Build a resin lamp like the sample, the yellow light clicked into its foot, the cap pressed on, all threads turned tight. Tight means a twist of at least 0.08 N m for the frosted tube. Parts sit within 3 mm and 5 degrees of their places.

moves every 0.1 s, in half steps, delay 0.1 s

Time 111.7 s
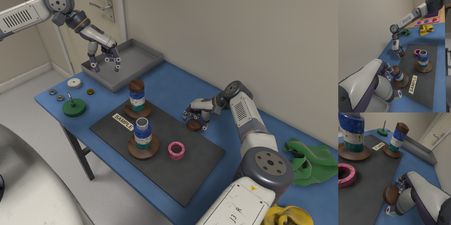C548 R535663383487598485422499563048t515504625i515590625m506544574r490540566l479539560e554601299 L456611397503597476401500489030t515484624i515422625m506456574r490460566l479461559e357588379

Rt500504500i500496500
hold
Rt500504500i500495500
Rt500504500i500495500
Ri500495500
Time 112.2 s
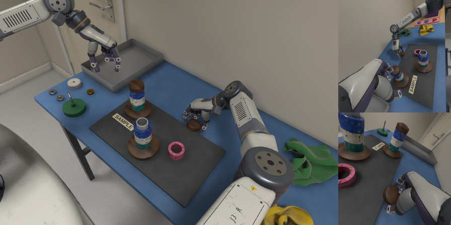C548 R535663383487598485422499563042t515508625i515585625m506544574r490540566l479539560e554601299 L456611397503597476401500489030t515484624i515422625m506456574r490460566l479461559e357588379

Rt500503500i500495500
Rt500503500i500495500
Rt500503500i500495500
Rt500503500
Rt500512499i501488499m500500497r500500498l500501498
Rt501520498i502481497r500500497l501500497
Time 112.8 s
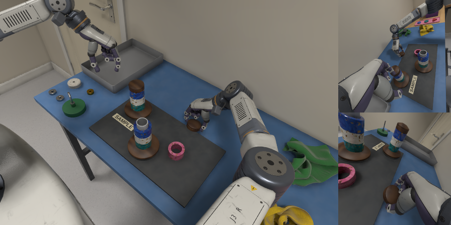C548 R535663383487598485422500563037t515510625i515580626m506544574r490540566l479539560e554601299 L456611397503597476401500489030t515484624i515422625m506456574r490460566l479461559e357588379

Rt501522497i502479496m500500497l501501497
R500498500t501524496i502477495m500500497r500500497l501501497
R500478500m500500497r500500497
R496454498500498500500m500500497l500500498
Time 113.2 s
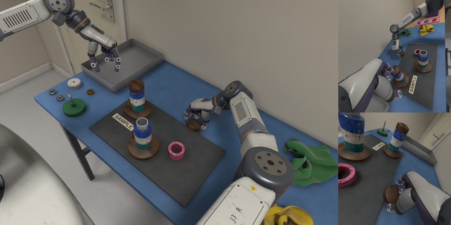C548 R535663383487598485422500563035t515512625i515579625m506544571r490540563l479540556e554601299 L456611397503597476401500489030t515484624i515422625m506456574r490460566l479461559e357588379

R480426489502486498500m500500497r500500497l500500498
R459410476504474496500e521448487
R439408465506462496500m500500497r500501497l500501498e516448493
R428418459506454496500e508454496
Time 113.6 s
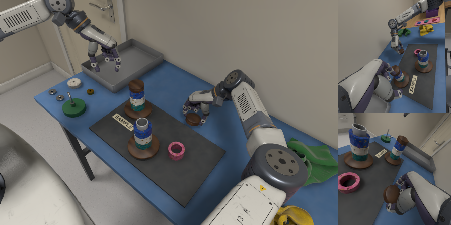C548 R533653382489598486419500558034t515512624i514579625m506544567r490540560l479540554e557594297 L456611397503597476401500489030t515484624i515422625m506456574r490460566l479461559e357588379

R426430459508450496500m500500497l500501498e502462500
R428438459508448498500m500501498r500501498e496470506
R430442461508446498500e490472510
R428446461508446500500e485474515
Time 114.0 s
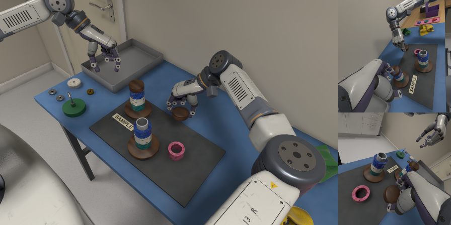C548 R517635373497599490403500524035t515512624i514579625m506544564r490541557l478541552e559586296 L456611397503597476401500489030t515484624i515422625m506456574r490460566l479461559e357588379

R424446457508446500500r499502499
R420446453508448500500
R412454448508454500500
R414466450506462502500e485484511
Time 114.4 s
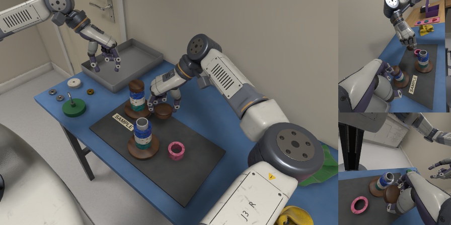C548 R501624364501600496401500486035t515512624i514579625m506545563r490543556l478541551e556581299 L456611397503597476401500489030t515484624i515422625m506456574r490460566l479461559e357588379

R438498463504474502500e487494511
R465524480502484502500
R486530493500492502500
R498522498
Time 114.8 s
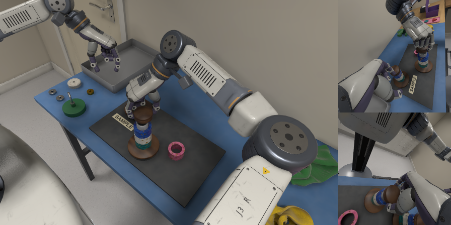C548 R488622357501600500406501466035t515512624i514579625m506545563r490543556l478541551e553580301 L455611397503597476401500489030t515484624i515422625m506456574r490460566l479461559e358588379

R502512500
hold
hold
R500500500
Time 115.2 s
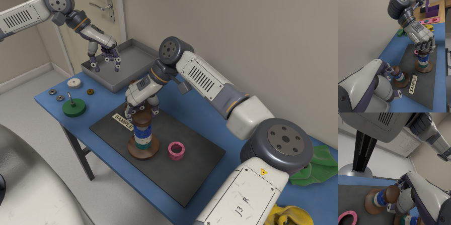C548 R488625356500600500406500465035t515512624i514579625m506545563r490543556l478541551e553582302 L456611397503597476401500489030t515484624i515422625m506456574r490460566l479461559e358588379

hold
R500504500498500500500
R500510500496500498500
R498512500496500498500
R498510500
